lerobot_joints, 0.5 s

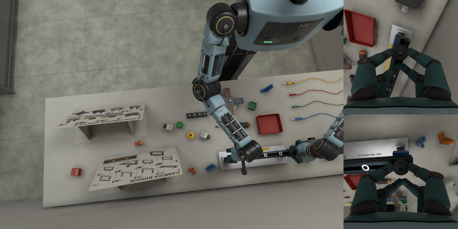R joints 35 12 -34 74 28 -98 121, 522 -140 207, 0 0 -100, -4 -100 0, 23, tips 17 -19 130, 19 20 130, -19 8 129, -19 -1 128. L joints 61 26 -79 68 67 -79 -122, 540 151 207, -1 -1 -100, 96 28 -1, 23, tips 20 18 130, 19 -21 130, -19 -4 131, -19 5 130. Torso joints 931. Base. Camera 565 -458 1315, -23 3 -97, 9 100 1
{"right_j1.pos": 35.0, "right_j2.pos": 11.7, "right_j3.pos": -34.4, "right_j4.pos": 74.2, "right_j5.pos": 27.8, "right_j6.pos": -98.3, "right_j7.pos": 121.2, "right_grip.pos": 20, "right_thumb_x.pos": 17.5, "right_thumb_y.pos": -18.7, "right_thumb_z.pos": 129.6, "right_index_x.pos": 18.6, "right_index_y.pos": 20.3, "right_index_z.pos": 130.2, "right_middle_x.pos": -18.6, "right_middle_y.pos": 8.3, "right_middle_z.pos": 128.7, "right_ring_x.pos": -18.6, "right_ring_y.pos": -1.2, "right_ring_z.pos": 127.9, "left_j1.pos": 61.4, "left_j2.pos": 25.9, "left_j3.pos": -79.0, "left_j4.pos": 68.2, "left_j5.pos": 67.3, "left_j6.pos": -78.5, "left_j7.pos": -122.0, "left_grip.pos": 21, "left_thumb_x.pos": 20.1, "left_thumb_y.pos": 18.2, "left_thumb_z.pos": 129.7, "left_index_x.pos": 18.6, "left_index_y.pos": -21.0, "left_index_z.pos": 130.2, "left_middle_x.pos": -18.6, "left_middle_y.pos": -4.2, "left_middle_z.pos": 130.7, "left_ring_x.pos": -18.6, "left_ring_y.pos": 5.2, "left_ring_z.pos": 130.1, "t1.pos": 930.7, "forward.pos": 0.0, "left.pos": 0.0, "turn_left.pos": 0.0}

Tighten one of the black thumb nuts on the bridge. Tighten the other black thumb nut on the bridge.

{"right_j1.pos": 35.1, "right_j2.pos": 11.5, "right_j3.pos": -34.2, "right_j4.pos": 73.8, "right_j5.pos": 27.6, "right_j6.pos": -98.3, "right_j7.pos": 121.8, "right_grip.pos": 52, "right_thumb_x.pos": 18.3, "right_thumb_y.pos": -38.6, "right_thumb_z.pos": 130.4, "right_index_x.pos": 18.6, "right_index_y.pos": 38.9, "right_index_z.pos": 130.9, "right_middle_x.pos": -18.6, "right_middle_y.pos": 31.5, "right_middle_z.pos": 130.7, "right_ring_x.pos": -18.6, "right_ring_y.pos": -30.9, "right_ring_z.pos": 130.9, "left_j1.pos": 61.6, "left_j2.pos": 25.8, "left_j3.pos": -79.1, "left_j4.pos": 68.1, "left_j5.pos": 67.4, "left_j6.pos": -78.7, "left_j7.pos": -123.0, "left_grip.pos": 55, "left_thumb_x.pos": 19.2, "left_thumb_y.pos": 44.0, "left_thumb_z.pos": 130.2, "left_index_x.pos": 18.6, "left_index_y.pos": -43.5, "left_index_z.pos": 130.9, "left_middle_x.pos": -18.6, "left_middle_y.pos": -36.3, "left_middle_z.pos": 131.1, "left_ring_x.pos": -18.6, "left_ring_y.pos": 35.6, "left_ring_z.pos": 131.1, "t1.pos": 930.7, "forward.pos": 0.0, "left.pos": 0.2, "turn_left.pos": 0.0}
